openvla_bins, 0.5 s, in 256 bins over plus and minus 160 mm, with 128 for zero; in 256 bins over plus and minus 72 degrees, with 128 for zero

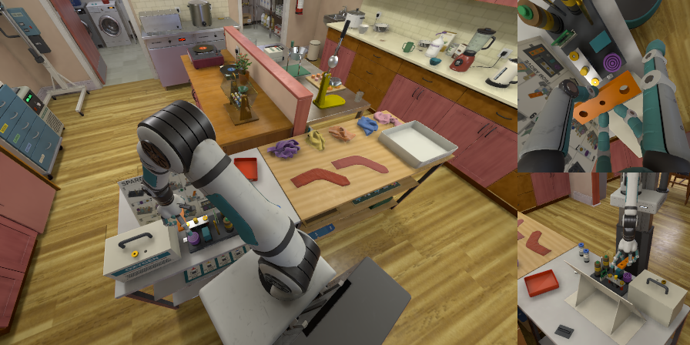R -354 200 855, 0 64 77, -92 31 -25, 35, tips 0 -26 146, 95 -31 143, 14 20 146, -14 20 146, -89 -29 145. Base. Camera 1018, 0 -64 -77

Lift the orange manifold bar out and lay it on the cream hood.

61 156 119 128 128 128 32 128 128 128 128 128 128 129 127 128 128 128 128 128 128 128 128 128 128
